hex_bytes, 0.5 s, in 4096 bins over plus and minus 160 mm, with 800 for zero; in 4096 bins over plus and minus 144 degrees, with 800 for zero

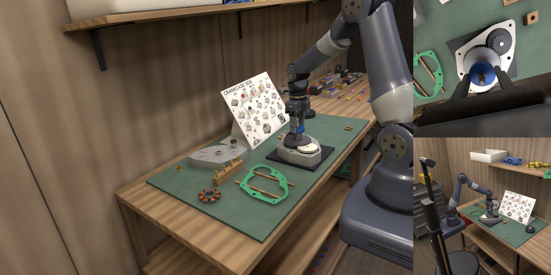R 313 442 1009, 0 100 0, 70 0 72, 58. Base. Camera 581, -5 40 92, 99 13 0

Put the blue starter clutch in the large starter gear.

7FF7FE9A78008008008A0800800800
